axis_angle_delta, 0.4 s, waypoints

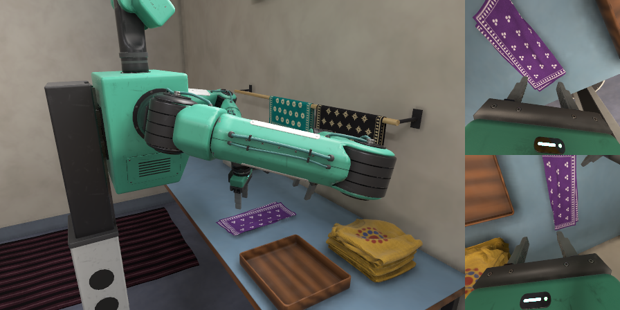R 545 -136 183, 0 35 -94, 1 94 35, 60. L 383 4 124, 8 16 -98, -74 -65 -17, 62. Base. Camera -109 -902 637, 43 85 -31, 89 -46 -3

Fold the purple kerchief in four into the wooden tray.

right position: 0.0 0.0 0.0
left position: 2.9 4.4 0.8; rotation: -0.31 0.13 -0.94 18.1
base: 0.0 0.0 0.0
